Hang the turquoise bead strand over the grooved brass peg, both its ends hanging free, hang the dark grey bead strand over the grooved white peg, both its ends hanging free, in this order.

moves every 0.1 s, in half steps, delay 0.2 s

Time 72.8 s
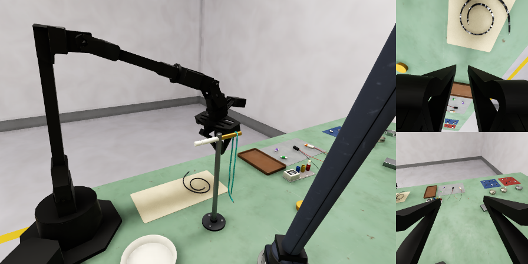C523 R672531374464539584591494542066 L518584403521598507435509576018

L481550479500454510500
L480548473499456512500
L477544464500456510500
L476538458499456509500
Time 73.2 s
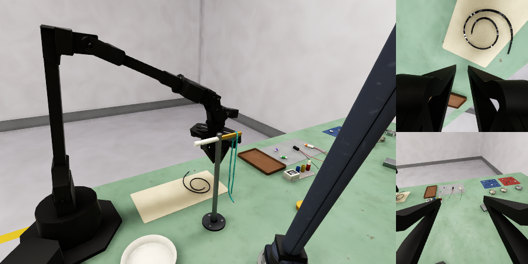C523 R672531374464539584591494542066 L515593401513599510417506555018

L479526460501464506500
L483514468500474503500
L490504480502486501500
L495496489
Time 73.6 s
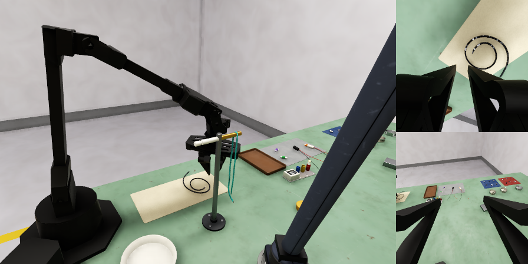C523 R672531374464539584591494542066 L511599395505599511406501534018

hold
L501488498502498497500
hold
hold
